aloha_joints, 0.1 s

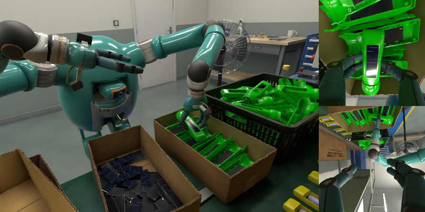R joints 90 77 -33 111 132 -50 -121, 484 -54 378, 10 93 -34, -99 11 1, 70, tips 0 -44 145, 12 43 147, -12 43 147. L joints 127 67 -103 107 -71 79 -42, 462 196 96, -17 9 -98, -22 -97 -5, 36, tips 0 27 144, 12 -26 146, -12 -26 146. Torso joints 380. Camera 925 -258 486, -76 49 -42, 56 83 -4
[2.212, 1.163, -1.802, 1.863, -1.239, 1.374, -0.733, 0.29, 0.000, 0.027, 0.144, 0.012, -0.026, 0.146, -0.012, -0.026, 0.146, 1.571, 1.336, -0.583, 1.940, 2.301, -0.877, -2.112, 0.55, 0.000, -0.044, 0.145, 0.012, 0.043, 0.147, -0.012, 0.043, 0.147, 0.380]

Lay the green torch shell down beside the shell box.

[2.213, 1.163, -1.802, 1.863, -1.238, 1.375, -0.733, 0.18, 0.000, 0.026, 0.144, 0.012, -0.025, 0.146, -0.012, -0.025, 0.146, 1.571, 1.336, -0.583, 1.940, 2.301, -0.877, -2.113, 0.55, 0.000, -0.043, 0.145, 0.012, 0.042, 0.147, -0.012, 0.044, 0.147, 0.380]
